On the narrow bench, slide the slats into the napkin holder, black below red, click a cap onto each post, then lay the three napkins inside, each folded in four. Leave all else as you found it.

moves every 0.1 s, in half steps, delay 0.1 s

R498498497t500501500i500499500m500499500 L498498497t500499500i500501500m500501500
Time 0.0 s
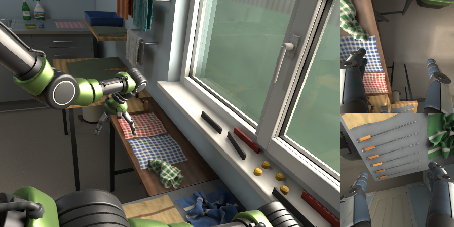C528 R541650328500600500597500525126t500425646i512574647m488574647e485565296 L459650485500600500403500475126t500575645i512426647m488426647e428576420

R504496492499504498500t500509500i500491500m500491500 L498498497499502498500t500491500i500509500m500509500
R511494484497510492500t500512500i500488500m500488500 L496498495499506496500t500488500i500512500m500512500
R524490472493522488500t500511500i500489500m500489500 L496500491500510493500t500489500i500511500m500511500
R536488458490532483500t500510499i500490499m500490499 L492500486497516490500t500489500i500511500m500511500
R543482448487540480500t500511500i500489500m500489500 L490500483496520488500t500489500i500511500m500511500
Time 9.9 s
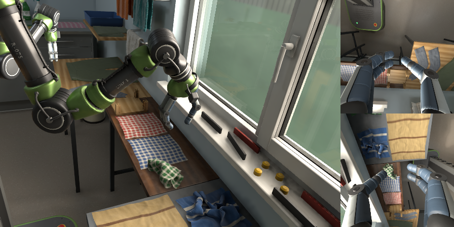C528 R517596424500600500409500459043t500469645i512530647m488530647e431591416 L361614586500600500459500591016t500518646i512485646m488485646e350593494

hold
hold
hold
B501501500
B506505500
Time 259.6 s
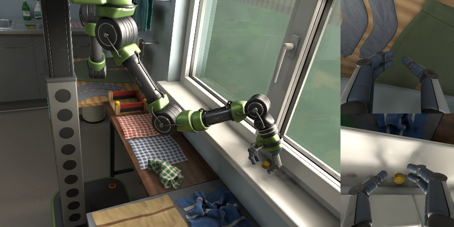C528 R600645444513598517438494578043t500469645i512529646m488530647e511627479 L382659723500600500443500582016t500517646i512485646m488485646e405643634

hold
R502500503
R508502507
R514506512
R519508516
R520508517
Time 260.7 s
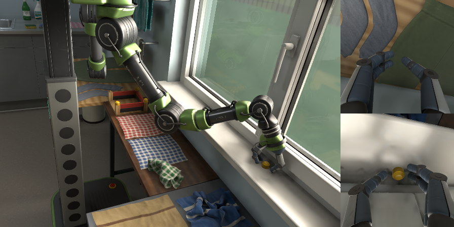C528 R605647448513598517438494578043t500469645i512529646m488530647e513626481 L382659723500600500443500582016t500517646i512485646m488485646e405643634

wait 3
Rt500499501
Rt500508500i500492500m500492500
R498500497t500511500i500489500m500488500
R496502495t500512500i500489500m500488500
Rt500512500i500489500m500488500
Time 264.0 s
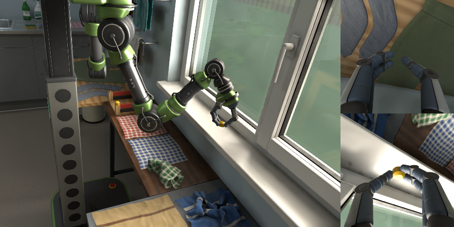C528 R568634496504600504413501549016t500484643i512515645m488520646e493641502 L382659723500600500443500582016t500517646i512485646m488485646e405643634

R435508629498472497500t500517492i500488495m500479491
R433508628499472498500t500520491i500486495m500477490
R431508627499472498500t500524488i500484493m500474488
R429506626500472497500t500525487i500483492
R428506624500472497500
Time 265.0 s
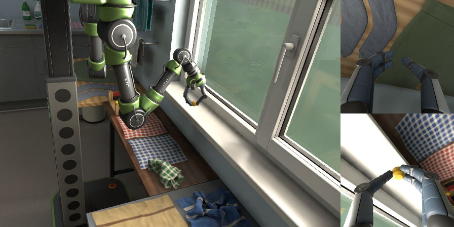C528 R543636542507600503402507516016t500483643i512514645m488519646e473646513 L382659724500600500443500582016t500517646i512485646m488485646e405643634

Rt500516494i500490497m500480492
hold
Ri500490496
hold
hold
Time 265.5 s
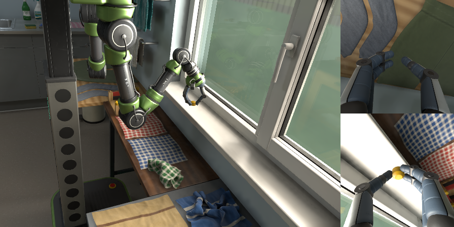C528 R542636542507600503401506516017t500483644i512514645m488519646e472646513 L382659724500600500443500582016t500517646i512485646m488485646e405643634

R501500494
hold
hold
hold
hold
R474500535502492499500
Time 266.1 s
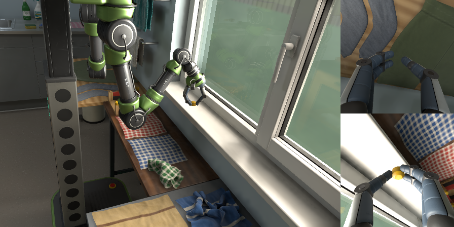C528 R543636542507600503401506516017t500483644i512514645m488519646e473646513 L382659724500600500443500582016t500517646i512485646m488485646e405643634

R451502572502482499500
R430504603502476499500
R420504613502474499500
R415504617504474499500t500519492i500489496m500479491
R414506615504474499500t500522490i500487495m500477489
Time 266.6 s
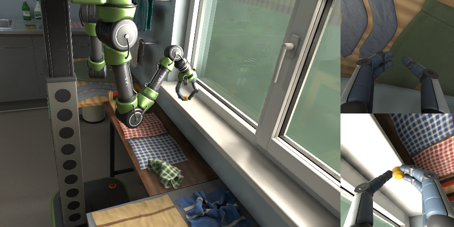C528 R532637557507600505400507504017t500483644i512514645m488519646e469647515 L382659724500600500443500582016t500517646i512485646m488485646e405643634

R414506615506474501500t500525488i500485494m500474488
R413506613506476501500t500526487i500484493m500474487
R413506613505476504500
R411508612505478504500
R410510610505478504500
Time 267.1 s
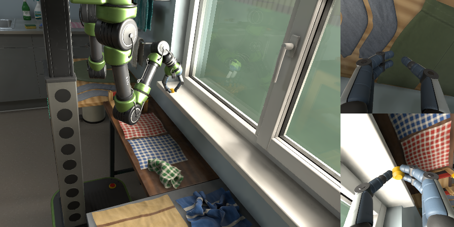C528 R515638580506599508401507487016t500483644i512514645m488519646e466646520 L382659724500600500443500582016t500517646i512485646m488485646e405643634

R410512610505480504500
R409514609505482504500
R409516609506482505500
R409520609506484505500
R409522609505484506500
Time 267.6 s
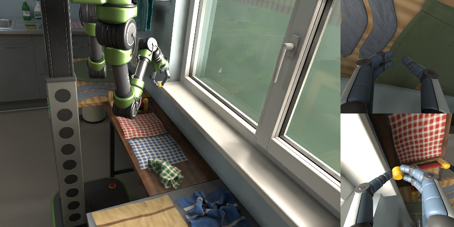C528 R498641603503599511403505474016t500483644i512514645m488519646e463645528 L382659724500600500443500582016t500517646i512485646m488485646e405643634

R409528606505486506500
R411532607505486506500
R414538605505486506500
R415546604505488506500
R419554601506488508500
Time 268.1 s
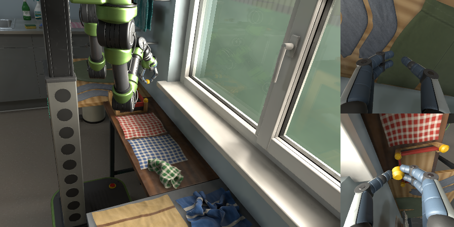C528 R480648624498599514406502465016t500483644i512514645m488519646e459642538 L382659724500600500443500582016t500517646i512485646m488485646e405643634

R421562597506490511500
R427566590506492511500
R437566580506494511500
R450560563504496509500
R465548546504496509500
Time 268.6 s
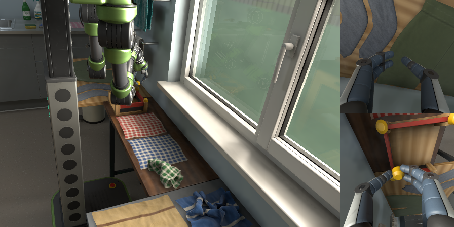C528 R465660643490598516408498460016t500483644i512514645m488519646e456638546 L382659724500600500443500582016t500517646i512485646m488485646e405643634

R479532526
hold
Rt500520491i500488496m500477490
R499500498t500517493i500491497m500480492
hold
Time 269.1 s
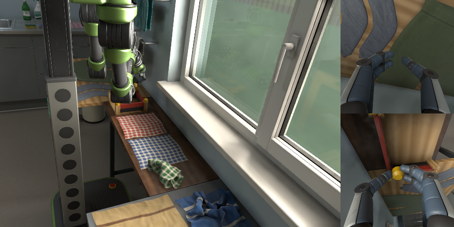C528 R462665648487598517409495458017t500483644i512514645m488519646e455637549 L382659724500600500443500582016t500517646i512485646m488485646e405643634

hold
B496501500
B485504500
B470508501
B456512501
B447515501
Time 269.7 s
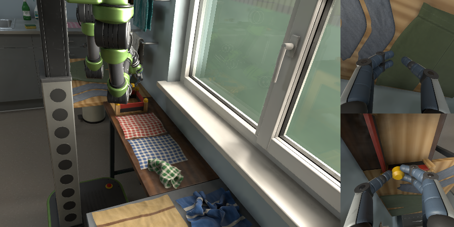C528 R455666646486598517409494458017t500483644i512514645m488519646e449637548 L375659722499600499443500582016t500517646i512485646m488485646e399643633

B444516501
B447515501
B456512501
B469508501
B485504501
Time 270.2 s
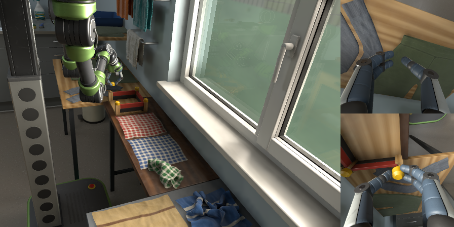C528 R425665642487598517409496458017t500483644i512514645m488519646e422637543 L345659718501600500443501582016t500517646i512485646m488485646e371643628

hold
hold
hold
hold
hold
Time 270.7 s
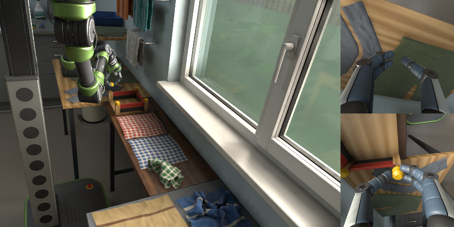C528 R425666642487598517409495458017t500483644i512514645m488519646e418637543 L345659718500600499443500582016t500517646i512485646m488485646e368643628

hold
hold
hold
hold
hold
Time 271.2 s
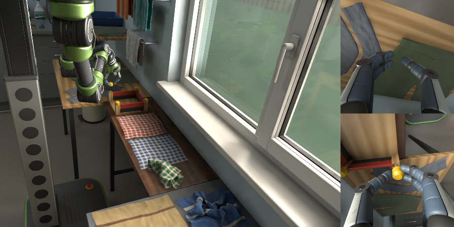C528 R424665642487598517409495458017t500483644i512514645m488519646e418637543 L344659717500600500443500582016t500517646i512485646m488485646e367643628

hold
hold
R497504502
R498512507
R494522515
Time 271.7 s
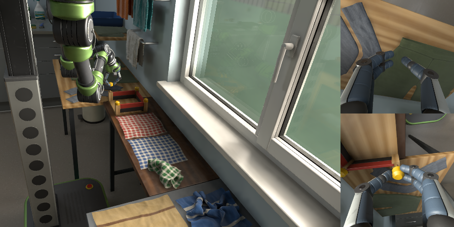C528 R424666642487598517409495458017t500483644i512514645m488519646e418637543 L344659717500600500443500582016t500517646i512485646m488485646e367643628

R492530519
R488534521
R490534520
R490528517
R492520513
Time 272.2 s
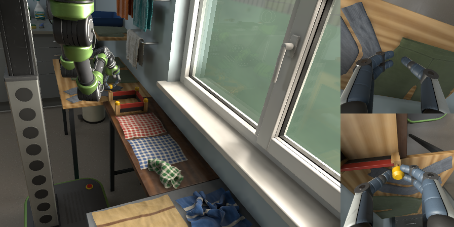C528 R422672646487598517409495458017t500483644i512514645m488519646e417636545 L344659717500600500443500582016t500517646i512485646m488485646e367643628

hold
hold
hold
R499500498
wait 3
R501502494501502502500
R502504489
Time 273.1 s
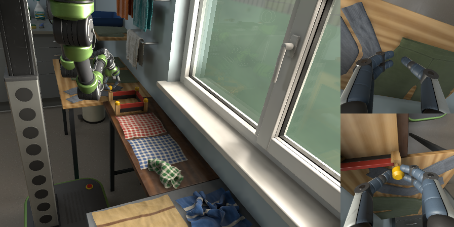C528 R422674648487598517409495458017t500483644i512514645m488519646e417635546 L344659717500600500443500582016t500517646i512485646m488485646e367643628

R503506488
R503508490
R501506494
R500506497
R499506498
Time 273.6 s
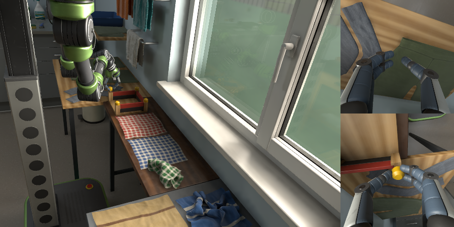C528 R422676647486598517409495459017t500483644i512514645m488519646e417636545 L344659717500600500443500582016t500517646i512485646m488485646e367643628

R499506498
R499506496
R499506496
R499508496
R499508498
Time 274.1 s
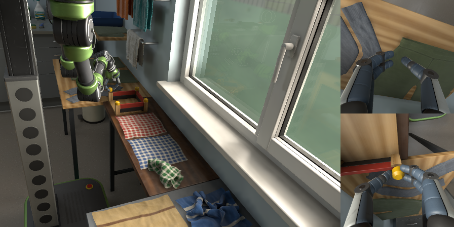C528 R422677647486598517409495459017t500483644i512514645m488519646e417636544 L344659717500600500443500582016t500517646i512485646m488485646e367643628

R499508498
R500506497
R500504497
R499504496
hold
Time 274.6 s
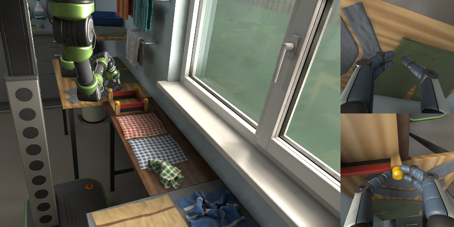C528 R422679647486598517409495459017t500483644i512514645m488519646e417636544 L344659717500600500443500582016t500517646i512485646m488485646e367643628

hold
Rt500518493i500490496m500478490
Rt500521491i500487495m500476489
Rt500524488i500485493m500474487
Rt500525487i500484493m500473486
hold
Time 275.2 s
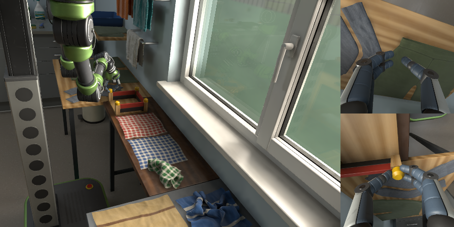C528 R422679647486597517409495459016t500483644i512514645m488519646e417636544 L344659717500600500443500582016t500517646i512485646m488485646e367643628

R500502497i500485494m500473487
R500504497
R500506497
R500508497
R499510496
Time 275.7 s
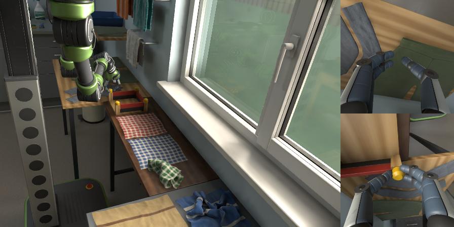C528 R422679647486597518409495459016t500483643i512514645m488519645e417636544 L344659717500600500443500582016t500517646i512485646m488485646e367643628

R498512497
R498514497
R499516496
R500518497
R500520497
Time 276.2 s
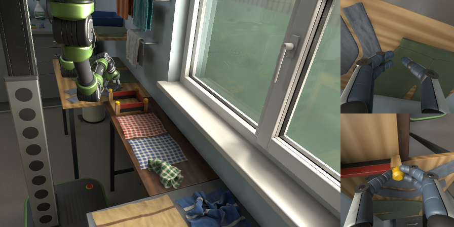C528 R422679647486597518409495459016t500483643i512513644m488519645e417636544 L344659717500600500443500582016t500517646i512485646m488485646e367643628

hold
R500520497t500526486i500483493m500477491
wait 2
R499512496
R499504496
R499498496
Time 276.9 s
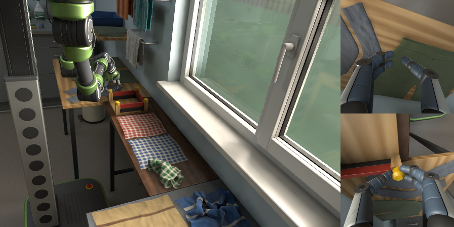C528 R422680647486597517409494459016t500484643i512514644m488519645e418636544 L344659717500600500443500582016t500517646i512485646m488485646e367643628

R499494496
R499492496
R498490497
R499490498503498498500
hold
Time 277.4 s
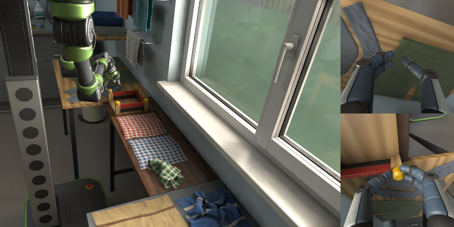C528 R422679646486598517409494459016t500484643i512513644m488520646e417636544 L344659717500600499443500582016t500517646i512485646m488485646e367643628

hold
hold
hold
R499498498500500500500t500520491i500487494m500481493
R498500497t500507497i500495498m500493498
Rt500499500i500501500m500501500
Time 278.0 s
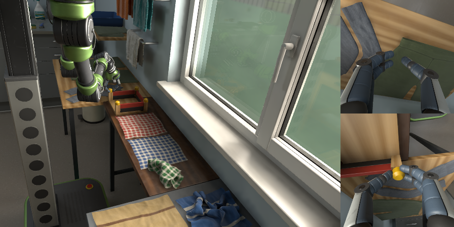C528 R422679647486597518409495458016t500483643i512514645m488520646e417636544 L344659717500600500443500582016t500517646i512485646m488485646e367643628

Rt500498500i500502500m500502500
R500498497t500497500i500503500m500503500
Rt500497500i500504500m500503500
Rt500497500m500503500
Rt500499500m500501500
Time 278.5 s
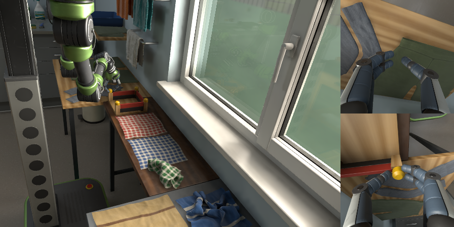C528 R422679647486597518409495458025t500479643i512518645m488524646e417636544 L344659717500600500443500582016t500517646i512485646m488485646e367643628

R499498498t500495501i500507501m500503500 L502498496t500504500i500495500m500495500
R498486497t500489501i500513501m500508500 L516498485500506500500t500512500i500487500m500487500
R499470496t500489501i500512501 L538500471500512500500t500516500i500483500m500483500
R506448491t500492501 L567504452500520500500
R515434484499500498500 L592506436501528502500
R530440467498500497500i500502500 L605508423501534502500
